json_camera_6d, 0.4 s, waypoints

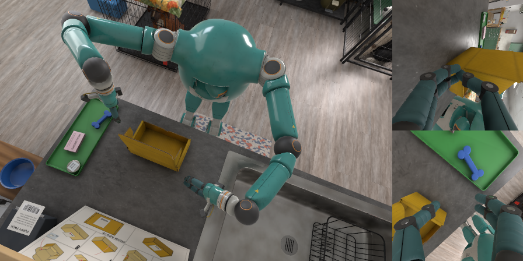R -318 -77 785, -13 41 90, -37 -86 34, 66, tips 0 -42 146, 12 40 146, -12 41 147. L -28 185 727, -75 -23 62, -38 -61 -69, 0, tips 0 5 144, 12 -3 146, -12 -3 146. Base. Camera 829, 8 -39 -92
{"right": {"position": [-0.318, -0.077, 0.785], "rotation": [-0.921, 0.284, -0.267, -0.366, -0.865, 0.344], "gripper": 0.066, "thumb": [0.000, -0.042, 0.146], "index": [0.012, 0.040, 0.146], "middle": [-0.012, 0.041, 0.147]}, "left": {"position": [-0.028, 0.185, 0.727], "rotation": [-0.540, 0.754, -0.374, -0.378, -0.614, -0.693], "gripper": 0.000, "thumb": [0.000, 0.005, 0.144], "index": [0.012, -0.003, 0.146], "middle": [-0.012, -0.003, 0.146]}, "base": [0.000, 0.000, 0.000]}

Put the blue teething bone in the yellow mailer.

{"right": {"position": [-0.345, -0.079, 0.790], "rotation": [-0.980, -0.177, -0.094, 0.125, -0.909, 0.398], "gripper": 0.066, "thumb": [0.000, -0.042, 0.146], "index": [0.012, 0.041, 0.146], "middle": [-0.012, 0.041, 0.147]}, "left": {"position": [-0.028, 0.184, 0.727], "rotation": [-0.540, 0.754, -0.374, -0.378, -0.614, -0.693], "gripper": 0.000, "thumb": [0.000, 0.003, 0.144], "index": [0.012, -0.001, 0.145], "middle": [-0.012, -0.001, 0.145]}, "base": [0.000, 0.000, 0.000]}
